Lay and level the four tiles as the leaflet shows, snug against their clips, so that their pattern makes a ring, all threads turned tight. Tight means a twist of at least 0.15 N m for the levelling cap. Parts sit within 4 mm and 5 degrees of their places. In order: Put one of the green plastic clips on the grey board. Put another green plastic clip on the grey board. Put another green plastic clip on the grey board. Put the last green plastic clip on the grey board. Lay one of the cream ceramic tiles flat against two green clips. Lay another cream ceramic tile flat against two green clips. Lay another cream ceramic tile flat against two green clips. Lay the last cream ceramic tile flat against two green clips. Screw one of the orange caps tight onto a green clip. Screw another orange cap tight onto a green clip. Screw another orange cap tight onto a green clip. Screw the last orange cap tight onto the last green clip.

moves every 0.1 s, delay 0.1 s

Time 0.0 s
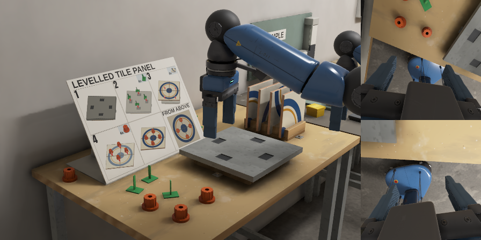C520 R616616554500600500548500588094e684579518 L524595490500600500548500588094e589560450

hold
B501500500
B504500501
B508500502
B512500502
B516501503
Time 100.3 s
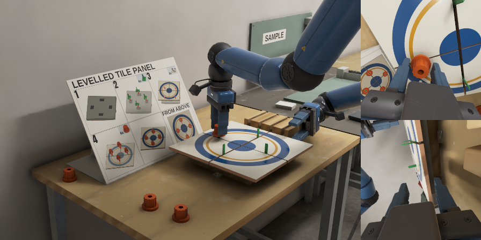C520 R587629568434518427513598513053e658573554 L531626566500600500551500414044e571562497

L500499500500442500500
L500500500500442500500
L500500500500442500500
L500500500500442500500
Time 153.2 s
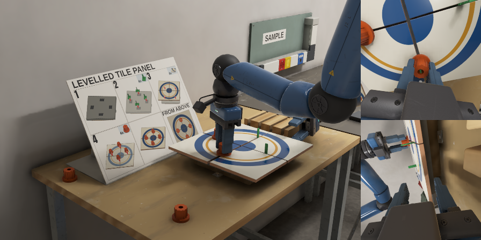C520 R587629568434518427513598513053e658573554 L532629536500600500516500401027e582572474

L500499500500559500500
L500500500500555500517
L500499500501534500500
L500499500501509500500
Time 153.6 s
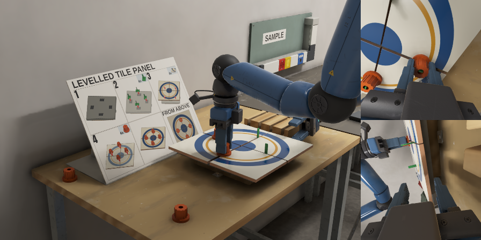C520 R587629568434518427513598513053e658573554 L532629536500600500439500421027e582572474

L500499500500481500500
L500499500500458500500
L501500500500448500500
L501500499500446500500
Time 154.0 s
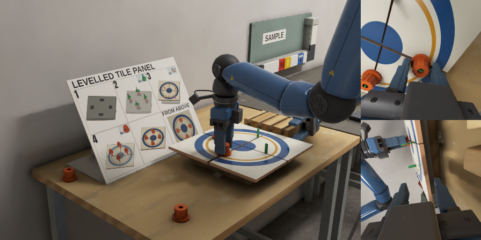C520 R587629568434518427513598513053e658573554 L532628536500600500473500404044e582572474

L500500499500447500500
L500500500500447500500
L500500500500446500500
L500500500500447500500
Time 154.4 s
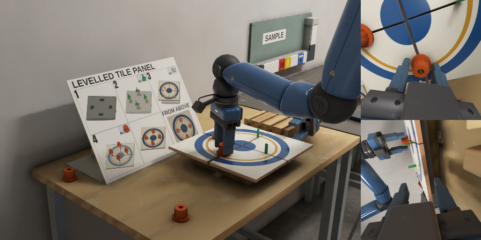C520 R587629568434518427513598513053e658573554 L532628536500600500552500415044e582572474

L500500500500447500500
L501500500500447500500
L501499500500447499500
L500499499500446499500
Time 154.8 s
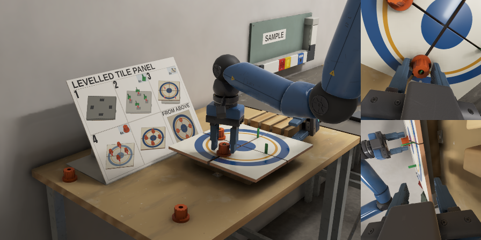C520 R587629568434518427513598513053e658573554 L532629536500600500598500479044e582572474

L499500499499446500500
L500500500499447500500
L500499501500447500500
L500500500500447500500
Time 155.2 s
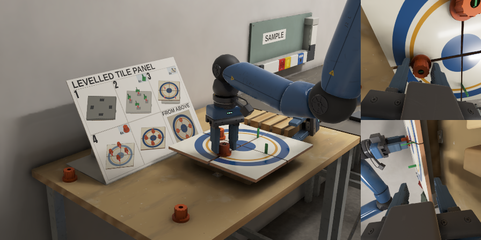C520 R587629568434518427513598513053e658573554 L532628536500600500582500558044e581572474

L500500500500447500500
L500499500500446500500
L500499500500446500500
L500500500500447500491
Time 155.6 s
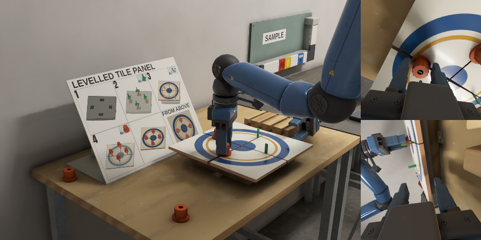C520 R587629568434518427513598513053e658573554 L532628536500600500513500599044e581572474

L500500500500447500500
L500500500500450500500
L501500500500469500491
L501500500500489500491
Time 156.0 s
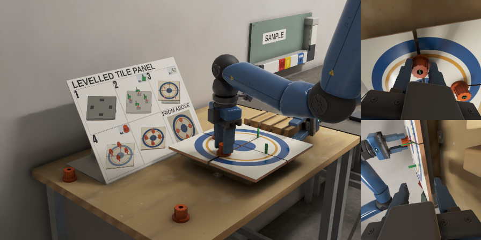C520 R587629568434518427513598513053e658573554 L532629536501600500442500582031e581572474

L500499500500499501491
hold
hold
L500500500500500500491
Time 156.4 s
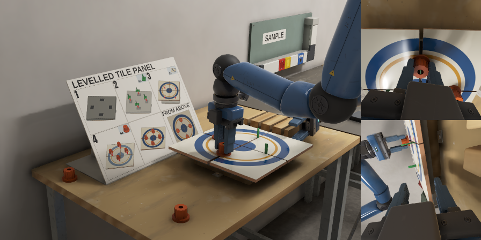C520 R587629568434518427513598513053e658573554 L532629536500600500439500579028e582572474

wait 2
L500499499500524500500
L500499499500547500500
L500500500500555500500
L500500500500555500500
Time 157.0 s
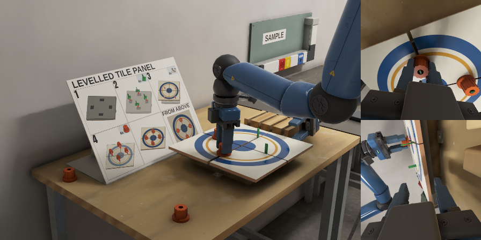C520 R587629568434518427513598513053e658573554 L532629536500600500492500600028e582572474

L500499500500556500500
L500499500500556500500
L500499500500555500500
L500499500500555500500
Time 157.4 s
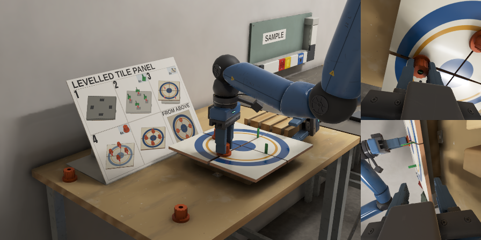C520 R587629568434518427513598513053e658573554 L532629536500600500569500572028e582572474

L500499500500556500500
L500499500500556500500
L500499500500556500500
L500499500500555500500
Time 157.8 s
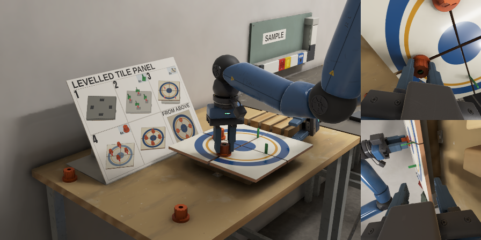C520 R587629568434518427513598513053e658573554 L532629536500600500600500495028e582572474

L500499500500555500500
L500499500501556500500
L500499500501556500500
L499499500500556500500
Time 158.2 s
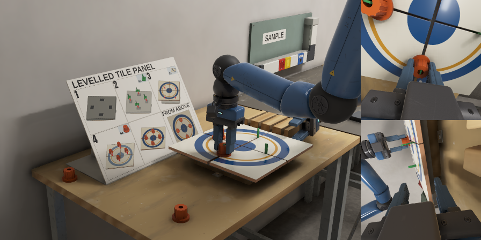C520 R588629568434518427513598513053e658573554 L532629536500600500562500422028e582572474

L499499500500556500500
L500499500500556500500
L500500500500556500500
L500500500500553500500
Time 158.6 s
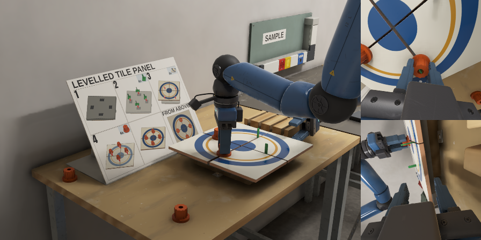C520 R587629568434518427513598513053e658573554 L532629536500600500482500402027e582572474

L500500500500533500500
L500500500500512500500
hold
hold
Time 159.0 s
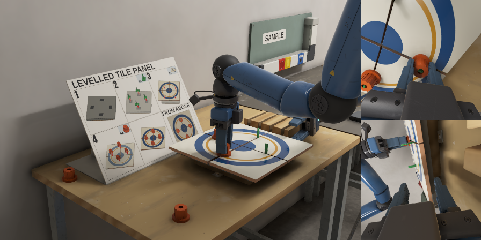C520 R587629568434518427513598513053e658573554 L532629536500600500455500411028e582572474

L500500500500500500524
hold
hold
hold
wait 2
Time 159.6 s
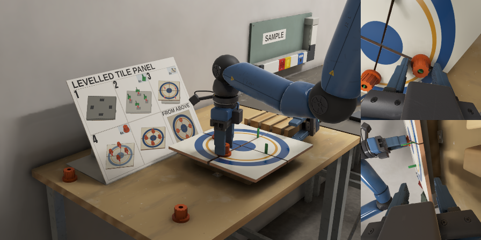C520 R587629568434518427513598513053e658573554 L532629536500600500455500411052e582572474

L500498500
L500494500
L500489499
L497484497500497500500
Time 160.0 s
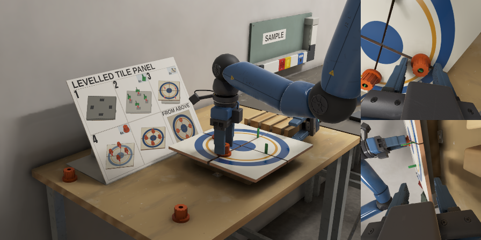C520 R587629568434518427513598513053e658573554 L532627536500600500455500411052e581572474

L493483492500491500500
L482490481500478500500
L472499469500465500500
L468506460500457500500
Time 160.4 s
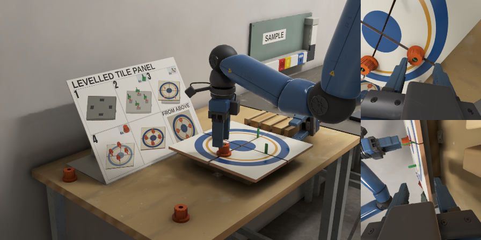C520 R588629568434518427513598513053e658573554 L526622530500600500478500402052e580572472

L467509454500453500500
L470510451499451500500
L473509450499451500500
L476509448499451501500
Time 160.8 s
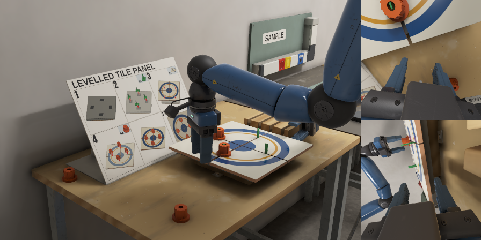C520 R587629568434518427513598513053e658573554 L512626510501600500549500413052e579573466

L480510447499450501500
L484510446499450500500
L487509448500453500500
L491507459500463501500
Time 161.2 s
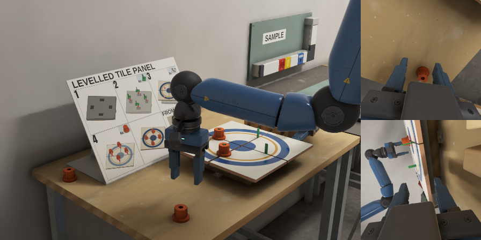C520 R588629568434518427513598513053e658573554 L503630486501600500596500471052e580573461

L496505472499475500500
L498502486499487500500
L499500496
hold
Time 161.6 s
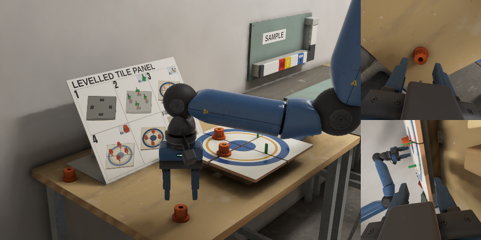C520 R587629568434518427513598513053e658573554 L501632476500600501600500503052e580573460

hold
L501507500500500500497
L501515500500500500493
L500523501
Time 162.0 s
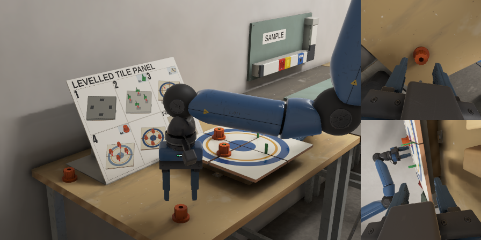C520 R587629568434518427513598513053e658573554 L502634476500600500600500503052e580573460

L499526501500501500492
L500520501
L500510500
L500503500
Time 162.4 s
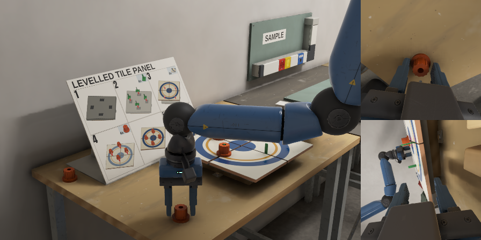C520 R587629568434518427513598513053e658573554 L502643476500600500600500502044e579573460

hold
hold
L500500500500500500460
L500500500500500500460
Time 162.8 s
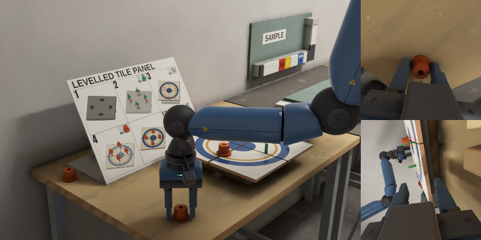C520 R588629568434518427513598513053e658573554 L502644476500600500600500502044e579573460

L500499500500500500460
hold
L500500500500500500467
hold
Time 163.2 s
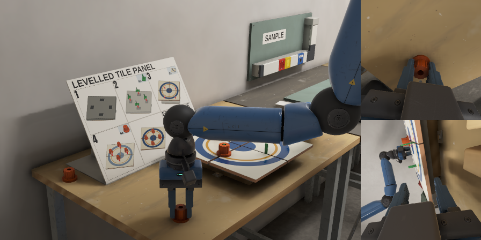C520 R587629568434518427513598513053e658573554 L501644476500600500600500502027e579573460

L501497502500498500500
L503491504500495500500
L510484513500486500500
L519479527500472500500
